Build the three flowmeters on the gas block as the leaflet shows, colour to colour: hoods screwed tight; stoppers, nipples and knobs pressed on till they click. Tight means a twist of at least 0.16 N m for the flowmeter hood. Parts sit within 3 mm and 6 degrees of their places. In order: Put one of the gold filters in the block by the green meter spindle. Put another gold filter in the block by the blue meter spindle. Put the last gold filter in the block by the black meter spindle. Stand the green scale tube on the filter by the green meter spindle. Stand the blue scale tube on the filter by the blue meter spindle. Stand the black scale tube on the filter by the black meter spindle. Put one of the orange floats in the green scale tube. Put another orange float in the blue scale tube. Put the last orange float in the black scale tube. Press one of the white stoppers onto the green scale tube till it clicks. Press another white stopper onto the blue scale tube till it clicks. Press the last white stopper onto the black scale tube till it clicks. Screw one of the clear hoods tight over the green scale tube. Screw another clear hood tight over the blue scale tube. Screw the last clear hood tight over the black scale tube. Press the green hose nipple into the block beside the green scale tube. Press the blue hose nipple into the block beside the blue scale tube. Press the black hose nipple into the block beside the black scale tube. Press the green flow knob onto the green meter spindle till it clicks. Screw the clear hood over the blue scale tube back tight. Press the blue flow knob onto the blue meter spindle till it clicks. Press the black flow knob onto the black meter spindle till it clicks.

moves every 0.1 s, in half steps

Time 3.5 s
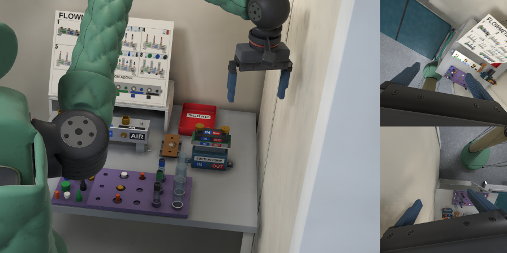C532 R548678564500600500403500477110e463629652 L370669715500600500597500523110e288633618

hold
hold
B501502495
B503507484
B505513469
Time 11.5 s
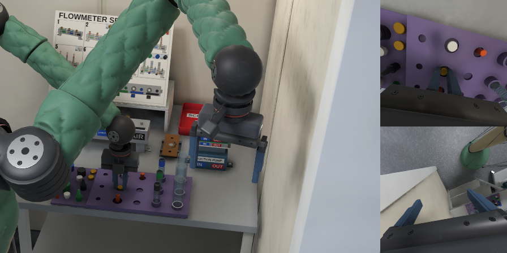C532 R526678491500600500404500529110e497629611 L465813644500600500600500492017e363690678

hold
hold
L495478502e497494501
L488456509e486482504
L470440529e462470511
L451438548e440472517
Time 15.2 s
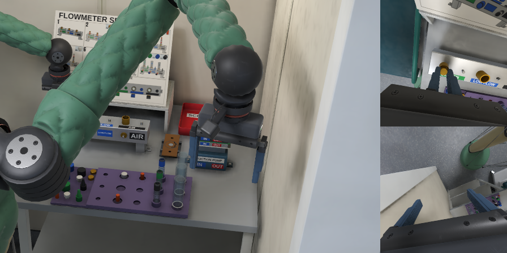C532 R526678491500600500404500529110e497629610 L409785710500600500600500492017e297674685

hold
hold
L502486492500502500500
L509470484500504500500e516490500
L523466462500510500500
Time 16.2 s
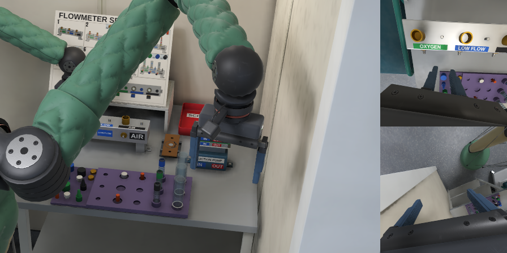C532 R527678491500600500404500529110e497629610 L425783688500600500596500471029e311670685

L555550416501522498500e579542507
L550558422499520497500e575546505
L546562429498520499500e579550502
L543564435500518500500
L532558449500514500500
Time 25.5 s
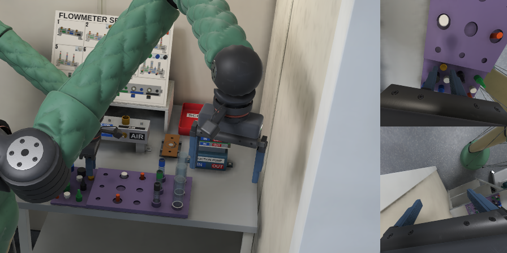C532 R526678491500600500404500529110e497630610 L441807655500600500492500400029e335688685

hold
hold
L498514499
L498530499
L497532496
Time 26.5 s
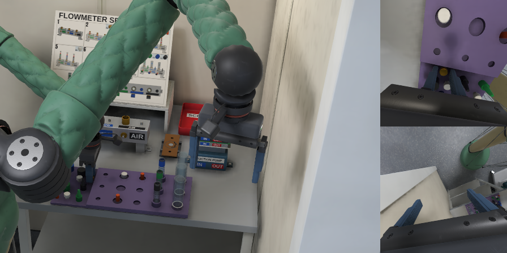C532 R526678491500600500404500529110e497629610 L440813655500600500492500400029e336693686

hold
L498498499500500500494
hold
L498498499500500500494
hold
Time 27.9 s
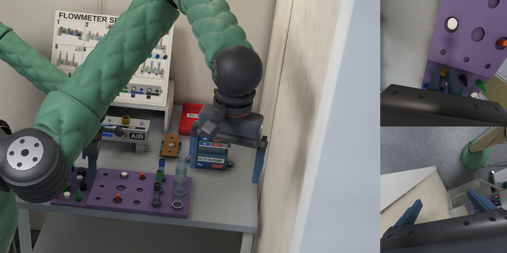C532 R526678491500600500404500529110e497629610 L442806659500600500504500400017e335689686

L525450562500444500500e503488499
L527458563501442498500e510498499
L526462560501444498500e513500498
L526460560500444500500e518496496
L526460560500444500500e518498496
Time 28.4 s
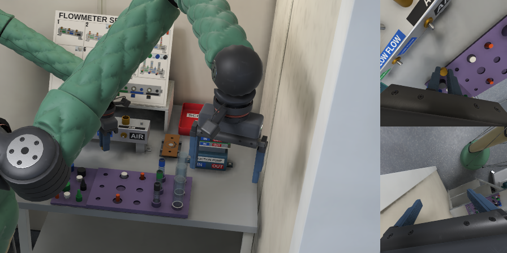C532 R526678491500600500404500529110e497629610 L450795676500600500553500415017e336685685

L525458562501444498500e523500496
L527458563501444498500e525500496
L526460560500444500500e531500494
L526460560502444501500e533502493
L525462559502446501500e532500492
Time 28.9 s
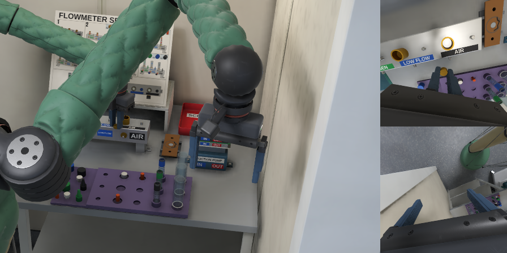C532 R526678491500600500404500529110e497629610 L457786691500600500586500449017e340682684

L525466559501446498500e536502492
L524472556501450498500
L516490541500462500500
L508508523500478500500
L502510508501490498500
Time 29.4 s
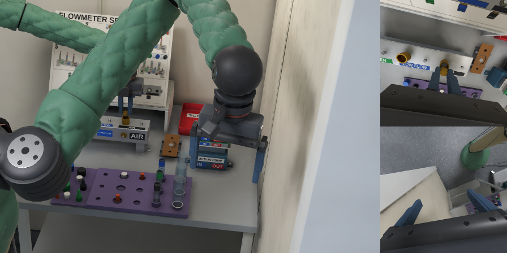C532 R527678491500600500404500529110e497629610 L464782705500600500600500490017e346682682

hold
hold
hold
hold
hold
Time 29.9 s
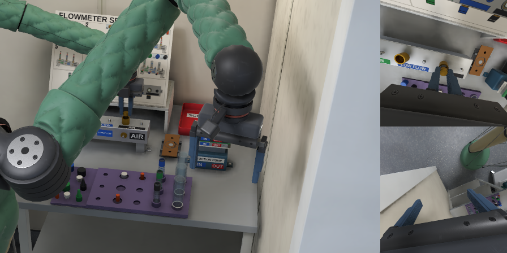C532 R526678491500600500404500529110e497629610 L464782706501600500600499492017e346682682

hold
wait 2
L497502496
L499506497
L498508499
L496504500
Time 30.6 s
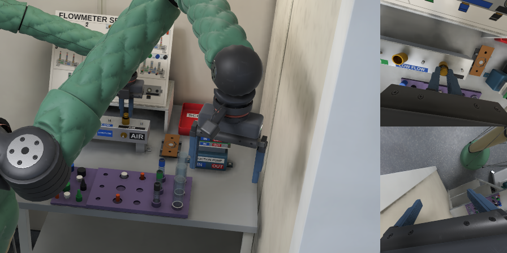C532 R526678491500600500404500529110e497629610 L464784706501600500600499492017e347683682

L496506498
L496506498
hold
hold
hold
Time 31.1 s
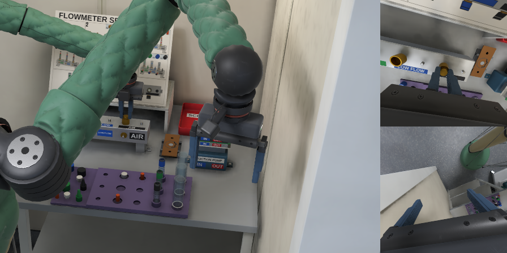C532 R526678491500600500404500529110e497629610 L464785706501600500600499492017e346684683

L498496499500500500512
hold
hold
hold
L497494496
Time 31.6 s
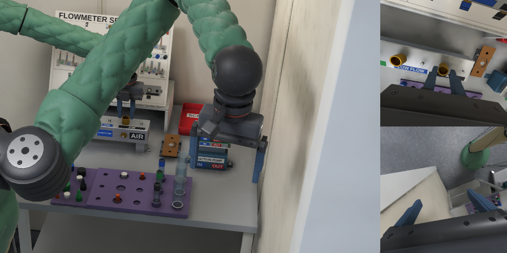C532 R526678491500600500404500529110e497629610 L464785706500600500600499492029e347684683

L501480489
L508466477e524488493
L524468447
L539480416
L543492405
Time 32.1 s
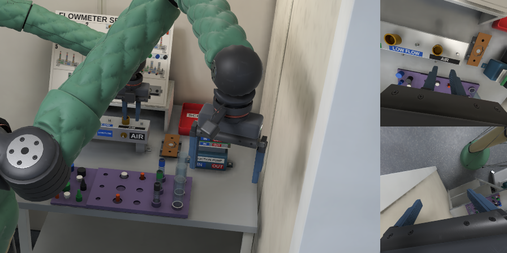C532 R526678491500600500404500529110e497629610 L470780692500600500600500492029e351679681

L546498404e558502482
L546502404
L547500402
L544502403
L544500403500500500500e567508473
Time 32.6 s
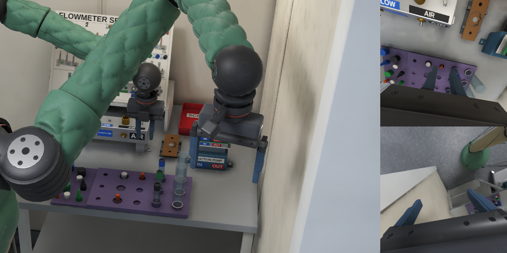C532 R526678491500600500404500529110e497629610 L483781667500600500600500492029e364678676

L544502403e568510471
L545502401e569514470
L542506407e565516469
L535510423
L523516449
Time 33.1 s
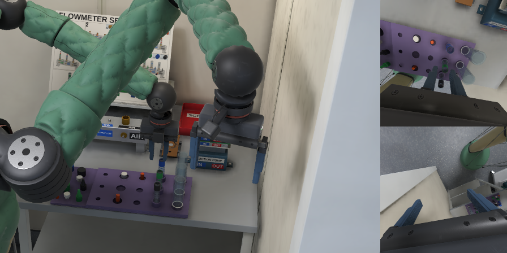C532 R527678491500600500404500529110e497629611 L494784644500600500600500492029e379677668

L512518470
L502512488
hold
hold
hold
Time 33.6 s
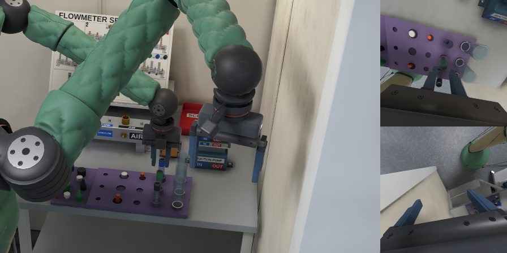C532 R526678492500600500404500529110e497629611 L495786642500600500600500492029e382679667

hold
hold
L496516498
L496534500
L496546498e516538495
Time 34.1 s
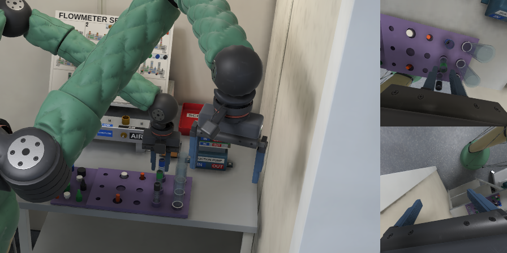C532 R526678491500600500404500529110e497629611 L495791642500600500600500492029e382682667

L498544499
L496536498
L496526498
hold
L496502498
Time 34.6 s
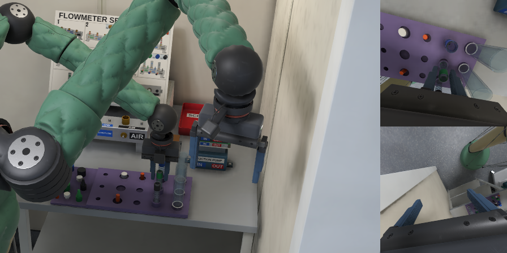C532 R526678491500600500404500529110e497629611 L495799641500600500600500492029e384687666

hold
L498498499500500500495
hold
L497496496500500500495
hold
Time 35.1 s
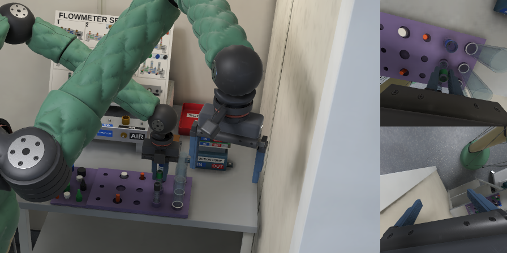C532 R527678491500600500404500529110e497629611 L495799641500600500600500492021e384687666

L496496498500500500495
hold
hold
hold
L498496499500500500495
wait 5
L496496498
hold
hold
L496474498
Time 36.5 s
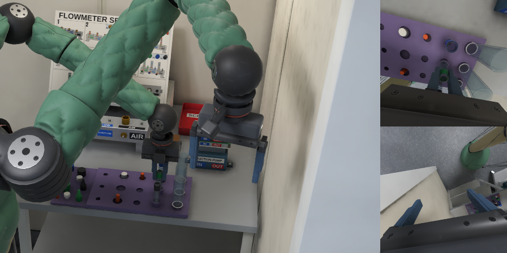C532 R526678491500600500404500529110e497629611 L495799641500600500600500492019e384687666

L495450502
L478428515e476468510
L457422529e459454516
L437432545
L422452555500500500500
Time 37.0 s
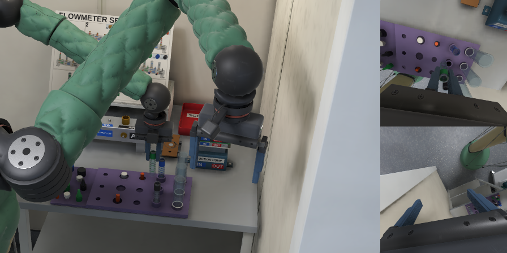C532 R526678491500600500404500529110e497629611 L487783647500600500600500492019e373676671

L415468563
L414474565e425490529
L414478565e425488525
L415478563e423494524
L414478562e420496522
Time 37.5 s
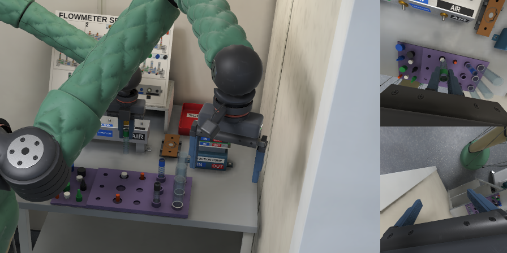C532 R526678491500600500404500529110e497629610 L465777665500600500600500492019e350670679

L413478564e421496518
L412478566e421498516
L412478566e422500514
L413478567e421502511
L413478567e420504509
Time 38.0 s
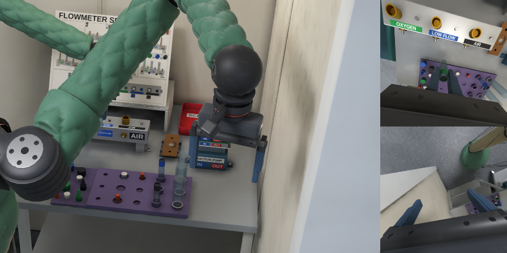C532 R526678491500600500404500529110e497629610 L443772683500600500600500492019e326666683

L413478564e422504505
L413478562e426504503
L413478564e429504500
L412478566e430504498
L418482562e439510499
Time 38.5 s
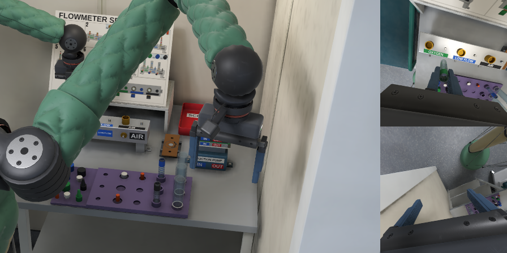C532 R526678491500600500404500529110e497629610 L422767699500600500600500492019e303664683

L426492555e448516499
L449506536e470520502
L472516519e493522505
L489514508
hold
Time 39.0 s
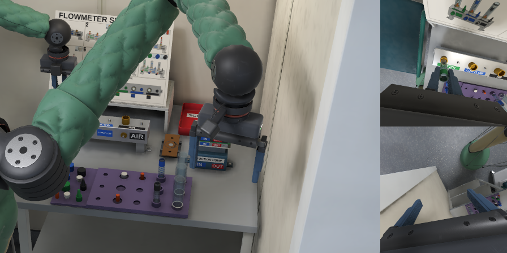C532 R526678491500600500404500529110e498629610 L409768710500600500600500492019e294666682

hold
hold
L495500497
L496506495
L497508496
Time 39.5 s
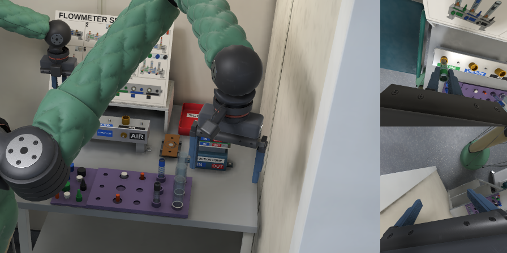C532 R526678491500600500404500529110e497629610 L409769710500600500600500492019e294667683

L498506499
L498506499
L499506497
L497504496
L496500498501500498500
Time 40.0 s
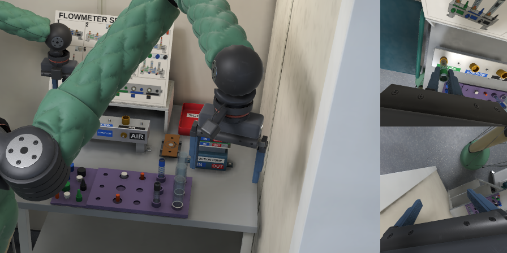C532 R527678491500600500404500529110e498629610 L409772710500600500600500492019e294668683

hold
hold
L498504499500500500490
L498508499
L498508499
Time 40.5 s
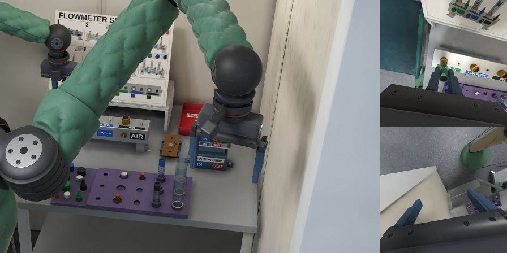C532 R526678491500600500404500529110e498629610 L409773710500600500600500492019e294669683

L498502499500500500512
hold
hold
L496498498
L496494498
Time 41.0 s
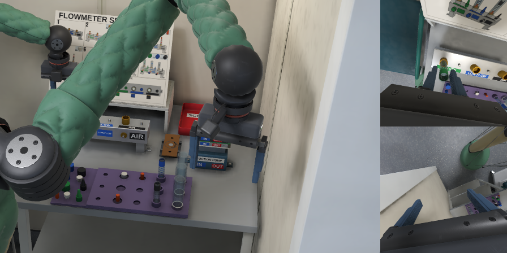C532 R526678491500600500404500529110e498629610 L409774710500600500600500492031e294669683

L498476499
L501452498e506484497
L510426490e515470494
L525410479e522464494
L551426464e547472498
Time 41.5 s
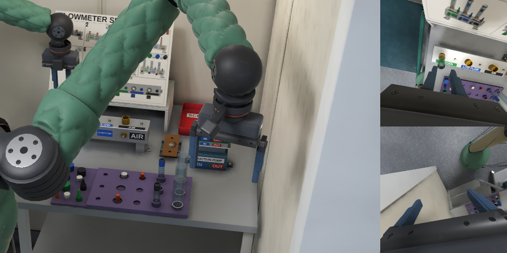C532 R526678491500600500404500529110e498629610 L412760708500600500600500492031e295662681

L577454451e573486504
L586482447e587500507
L589496446e590506506
L589506446e596512505
L588512443e597516503
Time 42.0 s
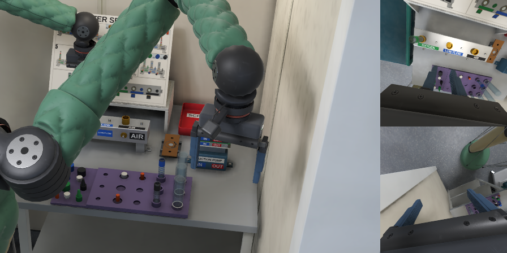C532 R527678492500600500404500529110e497629610 L435755695500600500600500492031e315658681

L586516442e598522501
L589520442e604526498
L590524444e603530495
L587528445e601532491
L586534447e600538489
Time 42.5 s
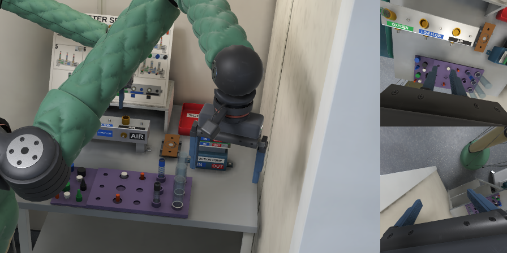C532 R527678491500600500404500529110e497629610 L459762680500600500600500492031e339662680

L584540446e602542485
L580540450
L582544447
L582544447e600554475
L581544448e599552470
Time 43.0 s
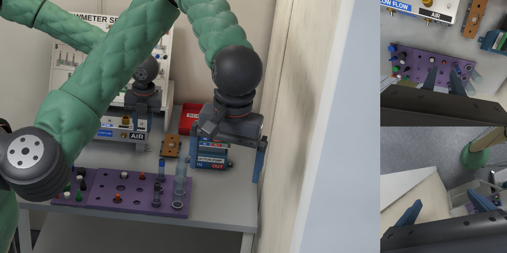C532 R526678491500600500404500529110e497629610 L482774666500600500600500492031e364671674

L573544454e590552469
L562544459e577554472
L540538472
L520532484
L506516494
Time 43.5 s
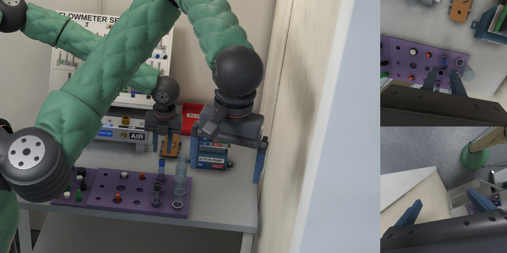C532 R527678491500600500404500529110e497629611 L496785657500600500600500492031e379680668

hold
hold
hold
L499516497
L498536499
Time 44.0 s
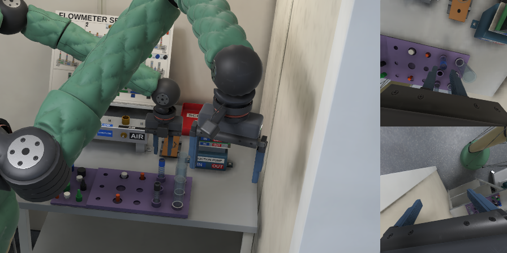C532 R526678491500600500404500529110e497629610 L497787657500600500600500492031e380682668

L496548498e519542494
L496546498
L496536498
L496524498
L496512498
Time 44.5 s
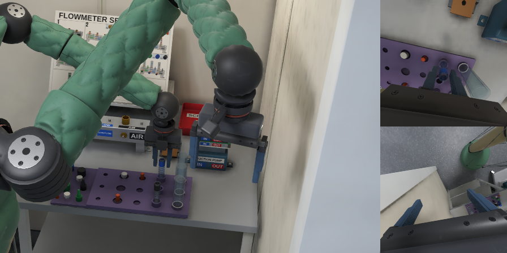C532 R526678491500600500404500529110e497629611 L497799657500600500600500492031e382688668

hold
L498496499
L498496499500500500495
hold
hold
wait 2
